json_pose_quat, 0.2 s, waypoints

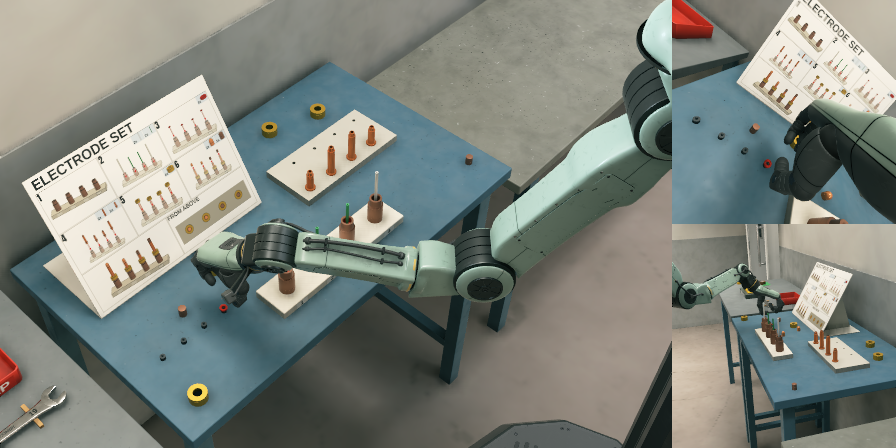R 736 179 60, 8 -3 -100, 94 -32 8, 14, tips 22 33 129, 23 80 131, 8 52 90, -14 48 79. Base. Camera 103 1056 1402, 28 -62 -74, -91 -41 0
{"arm": {"position": [0.736, 0.179, 0.060], "rotation": [0.034, 0.811, 0.583, 0.025], "gripper": 0.014, "thumb": [0.022, 0.033, 0.129], "index": [0.023, 0.080, 0.131], "middle": [0.008, 0.052, 0.090], "ring": [-0.014, 0.048, 0.079]}, "base": [0.000, 0.000, 0.000]}

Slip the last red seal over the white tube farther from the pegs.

{"arm": {"position": [0.736, 0.179, 0.051], "rotation": [0.033, 0.809, 0.586, 0.023], "index": [0.022, 0.080, 0.131], "ring": [-0.014, 0.048, 0.080]}}
